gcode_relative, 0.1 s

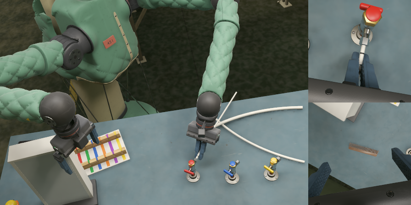R 608 -647 350, 0 0 -100, 0 100 0, 110. L 797 -324 59, 5 -50 -87, -99 -11 0, 5. Camera 1221 -931 1195, -47 48 -74, 81 57 -14

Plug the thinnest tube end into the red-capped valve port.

T2 G91 G1 X0.1 Y-2.1 Z0.4 A0.0 B0.0 C0.0 S0.0
